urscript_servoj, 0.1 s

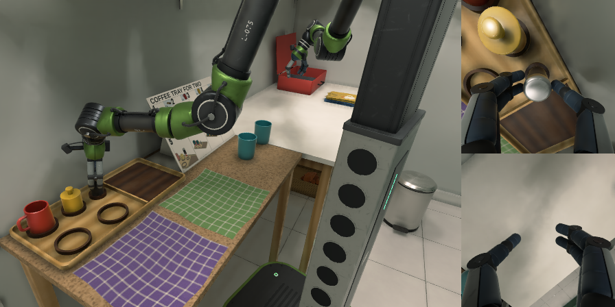R joints 54 35 67 36 -106 61, 501 -679 250, 19 -22 -96, -38 -92 14, 56, tips 0 -37 145, 12 36 147, -12 36 147. L joints 28 11 72 33 -57 111, 552 425 67, 6 12 -99, 90 -44 0, 41, tips 0 29 145, 12 -29 147, -12 -29 146. Torso joints 785. Base. Camera -248 739 592, 56 -68 -47, -76 -65 5
servoj([0.9360, 0.6070, 1.1715, 0.6266, -1.8471, 1.0650]) # right
rq_move(142) # right
set_thumb([0.000, -0.037, 0.145]) # right
set_index([0.012, 0.036, 0.147]) # right
set_middle([-0.012, 0.036, 0.147]) # right
servoj([0.4882, 0.1945, 1.2594, 0.5814, -0.9900, 1.9386]) # left
rq_move(172) # left
set_thumb([0.000, 0.029, 0.145]) # left
set_index([0.012, -0.029, 0.147]) # left
set_middle([-0.012, -0.029, 0.146]) # left
set_torso([0.785])
set_base([0.000, 0.000, 0.0000])

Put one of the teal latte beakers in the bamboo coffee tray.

set_thumb([0.000, -0.038, 0.145]) # right
set_index([0.012, 0.035, 0.147]) # right
set_middle([-0.012, 0.035, 0.147]) # right
rq_move(160) # left
set_thumb([0.000, 0.032, 0.145]) # left
set_index([0.012, -0.032, 0.147]) # left
set_middle([-0.012, -0.032, 0.146]) # left
set_base([0.000, 0.000, -0.0002])
